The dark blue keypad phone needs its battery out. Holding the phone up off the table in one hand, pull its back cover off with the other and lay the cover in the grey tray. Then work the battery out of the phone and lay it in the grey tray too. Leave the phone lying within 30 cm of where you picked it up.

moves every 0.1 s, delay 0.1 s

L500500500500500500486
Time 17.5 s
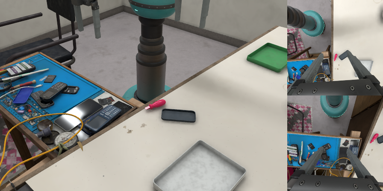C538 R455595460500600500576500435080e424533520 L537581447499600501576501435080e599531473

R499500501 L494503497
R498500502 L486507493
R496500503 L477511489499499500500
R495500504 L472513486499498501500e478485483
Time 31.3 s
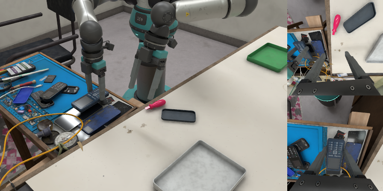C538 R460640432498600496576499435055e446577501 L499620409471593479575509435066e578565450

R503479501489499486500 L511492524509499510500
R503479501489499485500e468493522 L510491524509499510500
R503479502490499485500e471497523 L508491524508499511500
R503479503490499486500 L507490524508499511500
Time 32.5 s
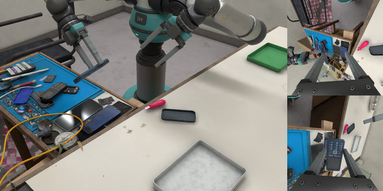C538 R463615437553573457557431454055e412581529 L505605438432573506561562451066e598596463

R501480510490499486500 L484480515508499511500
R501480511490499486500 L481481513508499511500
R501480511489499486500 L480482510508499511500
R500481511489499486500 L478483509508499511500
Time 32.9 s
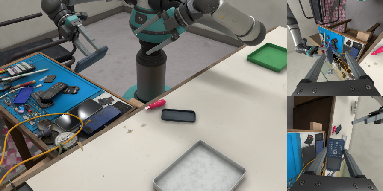C538 R463605442568550447539413469055e407589538 L498596446420558514550578462066e597596463

R500481512490498486500 L477484508508499511500
R500481513490498486500 L476485507509499511500
R499482513489499486500 L475486506508499511500
R499482514489499486500 L474487505508499511500
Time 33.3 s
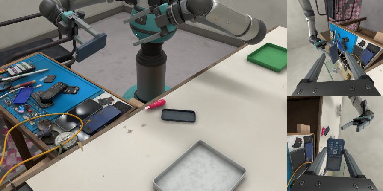C538 R463597446577529443522404482055e405599546 L490589449413545519539588471066e597594462

R499482514489499485500 L474489505508499511500
R499483515490499486500e504522513 L474491505508499511500
R499484514490499487500 L475493505508499510500
R499487512492499489500 L480496504506500508500
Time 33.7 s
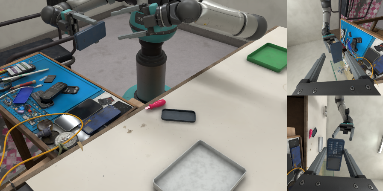C538 R463589453581499441498400499055e406610553 L477584452406525522522596485066e595589459

R500491508494499492500 L486499502504500506500
R500495504 L493500500
L498500500501499501500
hold
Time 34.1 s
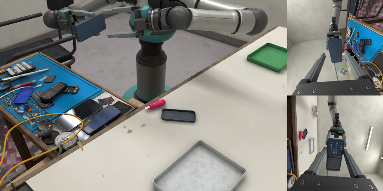C538 R462585457581484443487401508055e409616555 L470583453404516523514599492066e593583457

R500500500500500499500
hold
hold
hold
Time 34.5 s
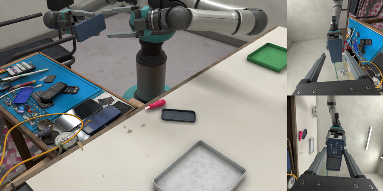C538 R462585457580484443486401508055e409616555 L470583453404516522514599492066e593584457

L494501504500501500500
L489503508501502501500
L487504510
L489503508501501500500
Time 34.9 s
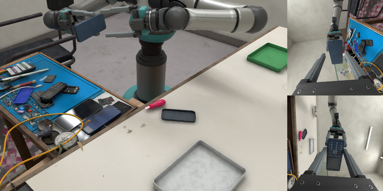C538 R462585457580484443486401508055e409616555 L468584454404515524514599493066e591580456

L491502506
L493502505
L496501503
L498501502e498504498
